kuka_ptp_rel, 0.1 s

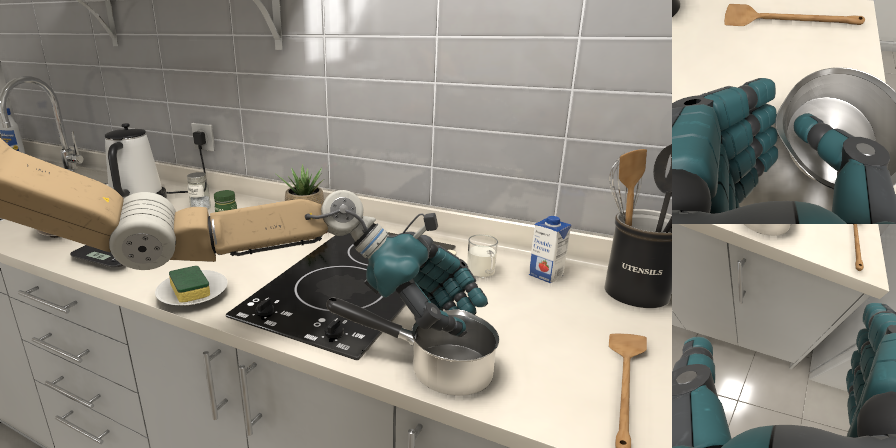R joints 19 34 85 76 -65 24, 641 -268 969, 54 63 -56, 83 -51 22, 156, tips 0 -96 181, 43 93 184, 14 93 184, -14 93 184, -43 93 184. L joints 52 13 44 -134 52 -132, 838 132 974, 63 -46 -63, -59 -81 -1, 18, tips 0 25 180, 43 -19 183, 14 -19 183, -14 -19 183, -43 -19 183. Torso joints 591. Camera 451 -596 1488, 22 90 -39, 97 -25 -3

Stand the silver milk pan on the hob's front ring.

L: GRIP(11.2)
L: SET_thumb({thumb_x 0.0, thumb_y -1.0, thumb_z 0.0})
L: SET_index({index_x 0.0, index_y 1.1, index_z 0.0})
L: SET_middle({middle_x 0.0, middle_y 1.1, middle_z 0.0})
L: SET_ring({ring_x 0.0, ring_y 1.1, ring_z 0.0})
L: SET_little({little_x 0.0, little_y 1.1, little_z 0.0})
